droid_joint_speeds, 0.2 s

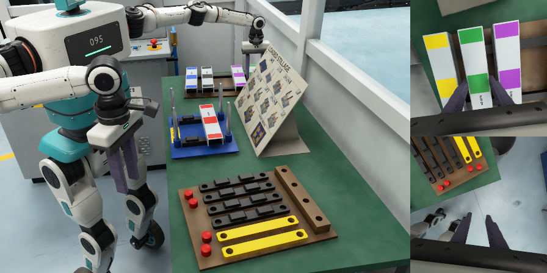R joints 100 47 -91 91 -83 96 31, 499 -261 1038, 0 0 -100, 24 -97 0, 38. L joints 71 80 -96 31 110 -75 -106, 285 783 867, 0 0 -100, -81 -58 0, 56. Torso joints 399. Base. Camera 996 -640 1539, -49 68 -55, 82 57 -4

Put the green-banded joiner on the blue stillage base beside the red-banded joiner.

[0.00, 0.01, 0.00, 0.01, 0.00, 0.00, 0.00, 0.70, 0.13, 0.09, 0.03, 0.13, -0.15, -0.07, 0.08, 0.64, 0.000, 0.000, 0.000, 0.00]
